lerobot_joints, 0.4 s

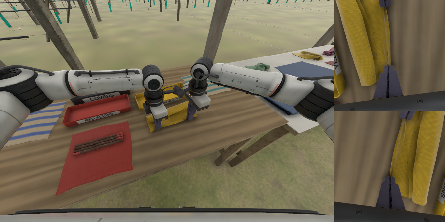R joints 83 28 -88 88 -96 88 -54, 499 -116 26, 1 0 -100, 91 41 1, 2. L joints 87 20 -94 95 86 -85 10, 444 43 27, 1 -1 -100, -91 -41 0, 2. Torso joints 355. Base. Head 0 49. Camera 148 0 471, 66 0 -75, 0 -100 0
{"right_j1.pos": 82.9, "right_j2.pos": 27.6, "right_j3.pos": -88.0, "right_j4.pos": 87.9, "right_j5.pos": -96.5, "right_j6.pos": 88.2, "right_j7.pos": -54.0, "right_grip.pos": 1, "left_j1.pos": 86.8, "left_j2.pos": 20.0, "left_j3.pos": -93.9, "left_j4.pos": 95.2, "left_j5.pos": 86.2, "left_j6.pos": -84.9, "left_j7.pos": 9.8, "left_grip.pos": 2, "t1.pos": 354.6, "forward.pos": 0.0, "left.pos": 0.0, "turn_left.pos": 0.0, "pan.pos": 0.0, "tilt.pos": 48.8}

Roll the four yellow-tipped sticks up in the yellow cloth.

{"right_j1.pos": 82.2, "right_j2.pos": 32.8, "right_j3.pos": -88.1, "right_j4.pos": 99.0, "right_j5.pos": -96.6, "right_j6.pos": 88.8, "right_j7.pos": -47.7, "right_grip.pos": 0, "left_j1.pos": 87.4, "left_j2.pos": 19.9, "left_j3.pos": -95.3, "left_j4.pos": 103.4, "left_j5.pos": 86.4, "left_j6.pos": -84.4, "left_j7.pos": 17.5, "left_grip.pos": 0, "t1.pos": 352.9, "forward.pos": 0.1, "left.pos": 0.1, "turn_left.pos": 0.0, "pan.pos": 0.1, "tilt.pos": 48.8}
